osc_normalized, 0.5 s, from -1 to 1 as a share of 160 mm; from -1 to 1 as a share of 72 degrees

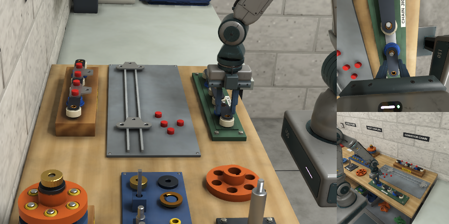R 349 -75 43, 0 0 -100, -100 0 0, 29. Base. Camera 643 1260 698, -9 -89 -44, -100 8 5

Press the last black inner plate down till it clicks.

[0.000, 0.000, -0.005, 0.000, 0.000, 0.000, 0.20, 0.000, 0.000, 0.000]
